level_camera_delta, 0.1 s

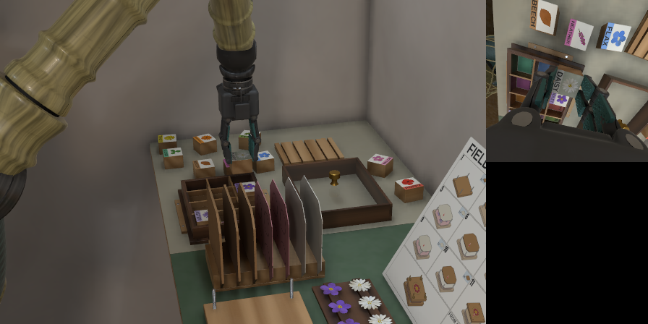R -33 732 1581, -1 100 0, 98 1 18, 44. Base. Camera 832, -2 43 90, 100 4 0

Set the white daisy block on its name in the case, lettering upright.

R503508489499500500490 B500500500
